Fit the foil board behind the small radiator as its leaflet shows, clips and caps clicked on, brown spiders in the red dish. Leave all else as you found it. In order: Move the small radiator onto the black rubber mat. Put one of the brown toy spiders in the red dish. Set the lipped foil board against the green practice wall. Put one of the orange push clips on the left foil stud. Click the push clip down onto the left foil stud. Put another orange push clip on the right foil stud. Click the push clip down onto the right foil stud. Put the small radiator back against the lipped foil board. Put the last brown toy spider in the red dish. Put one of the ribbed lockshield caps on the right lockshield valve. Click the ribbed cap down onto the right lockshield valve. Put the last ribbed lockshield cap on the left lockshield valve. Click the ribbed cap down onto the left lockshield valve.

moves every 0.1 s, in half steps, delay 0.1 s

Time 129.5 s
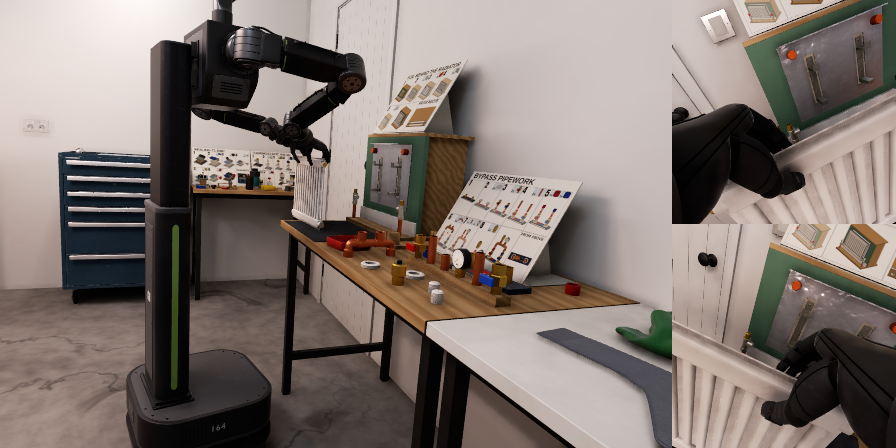C509 R483512683503589545590478538034t512516605i517563605m503562605r489562603l477564591e508440610 L466511724535589470409524465023t513479605i517443606m504443605r490442602l477440592e357461740

hold
hold
L500498496
R500498500 L501498494
hold
hold
L500498496
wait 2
Rt500501500i500499500m500499500r500498500l500498500 Lt500496500i500502500m500501500r500501500l500501500
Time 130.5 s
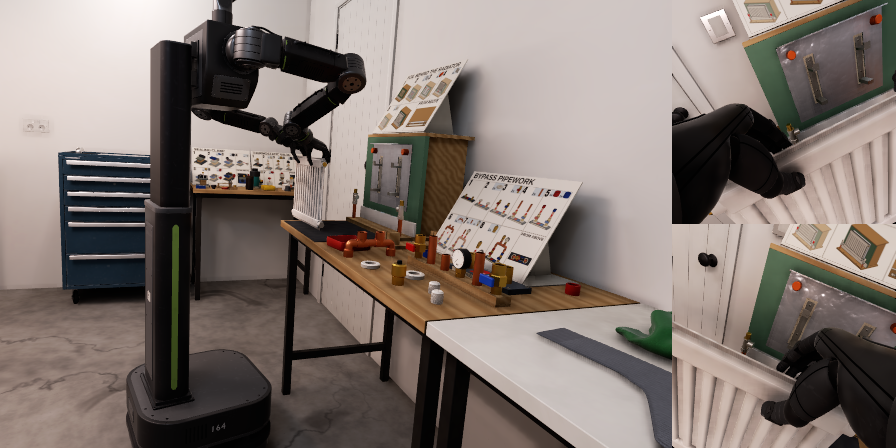C509 R483512683503589545590478538034t512516605i517563605m503562605r489562603l477564591e508440611 L466511724535589470409524465023t513479605i517443606m504443605r490442602l477441592e357462740

Rt500505500i500495500m500495500r500494500l500494500 Lt500492500i500506500m500505500r500505500l500505500
Rm500495500 Lt500495500m500505500
Rt500505500i500495500m500495500r500494500l500495500 Lt500499499i500501499m500506500r500505500l500506500
Rt500505500i500495500m500495500r500494500l500495500 Lt501486496i500508498m500502499r500507500l500506500
Rt500505500i500495500m500495500r500494500l500495500 Lt503471489i500514495m500505497
Rt500499500i500495500m500495500r500494500l500496500 Lt504461480i499520492m500508495r500505498l500503499
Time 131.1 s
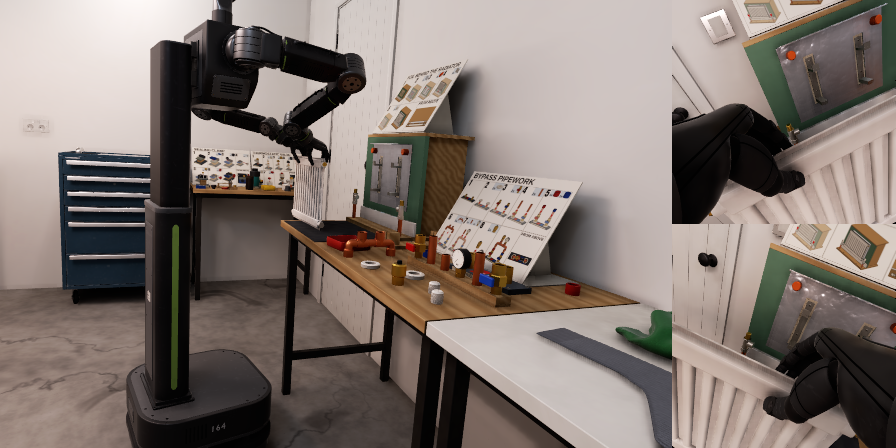C509 R483512683503589545590478538021t513521605i517555605m503555605r489553603l477556591e508440610 L466511724535589470409524465018t513477605i517446606m503447606r490449603l477448592e357461740

Ri500499500m500495500r500499499l500496500 Lt505460480i499521492m500509496r500507497l501504499
Rt501513497i500495499m500498499r500497499l500496500 Lt504461480
Rt503528491i500489496m500496498r500496498 Lr501506498
Rt504538482i499482492m501492495r501495498
Rt504537482i499482492m501491495r501494498 Lt504462480
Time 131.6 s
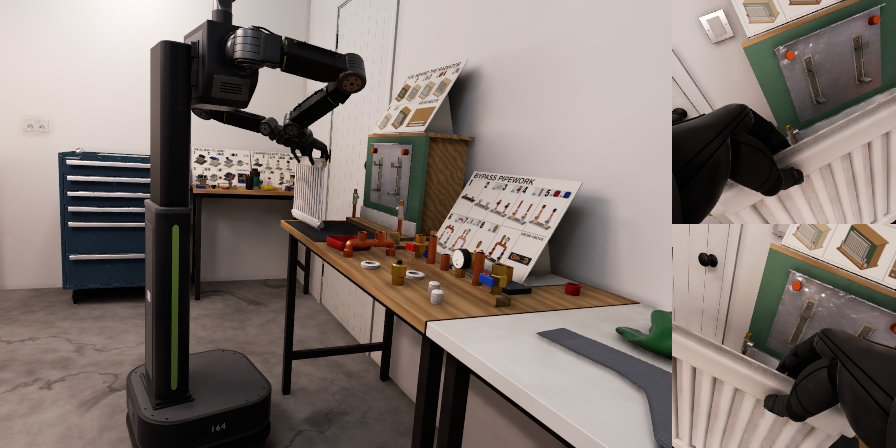C509 R483512683503589545589478539016t513524605i516553605m504553605r489552602l476552592e508440610 L466511724535589470409524466016t513476605i516446606m503447605r489449603l476449592e357461740

Ri500480492m500490495l501496499
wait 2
Rm501490496
hold
R499494497 L501496498
R502484496501504498500 L503484497501500498500
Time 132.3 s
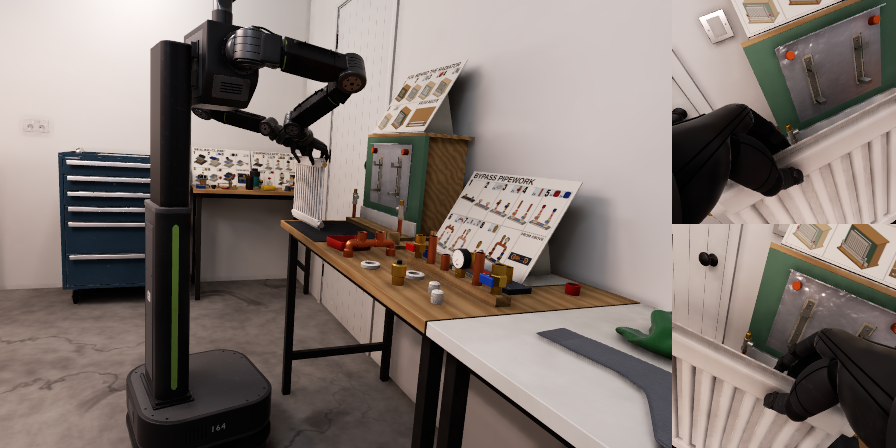C509 R483512683503589545590478539016t514524605i520553605m503552605r490552603l477552592e509440610 L466511724535589470409524466016t513476605i516446606m503447605r489449603l476449592e357461740

R508468492e502468501 L513470495501502498500
R520448485501506498500e506446492 L529448489501504498500
R537434475503506499500 L546432479501504498500
R560424463503506499500 L565422467
R581424455e520430410 L582424457
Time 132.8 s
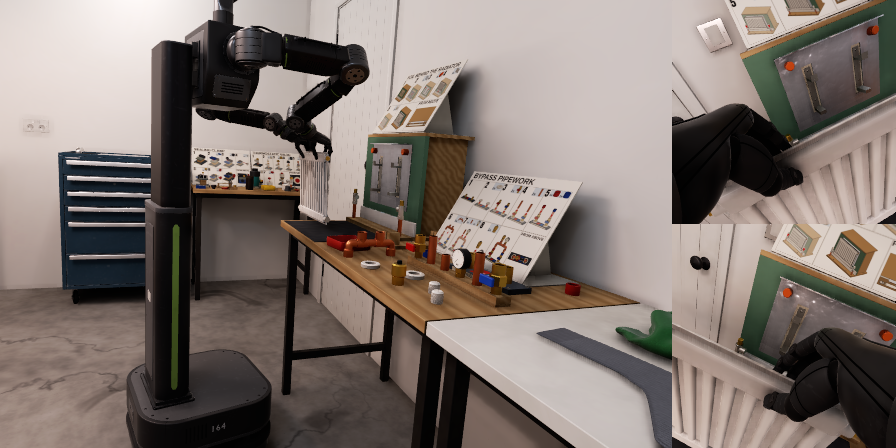C509 R489503681505589545591477536016t514523605i520552605m503552605r490551603l477552592e511431606 L473503722534589469408524468016t512476605i516447606m503447605r489449603l476449592e363462742

R596430450 L597430453501500498500
R603436449e512460379 L604436452
R605438450e505484369 L607438451m501508497r501507497
R606438448e497490372 L607438451
R606438448 L605438450
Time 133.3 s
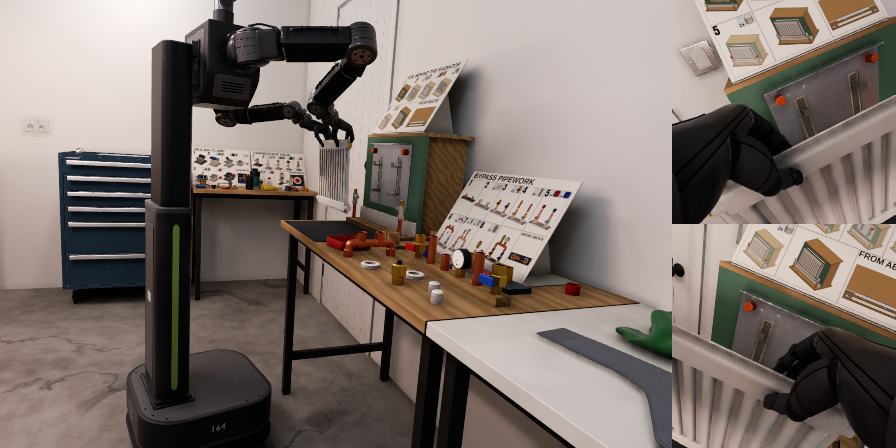C509 R511491671505589545591478535016t514523605i520552605m503552605r490551602l477551592e513423581 L495491713534589469408524469016t512476605i516447606m503447605r490449602l476449592e386468740

R606442453t503537481l501497499 L603440454
R605448461e485488426 L603446460
R603454469e487498444 L602454471
R599464482e492498473 L599464484
R593472493l501498500e498498495 L592474494
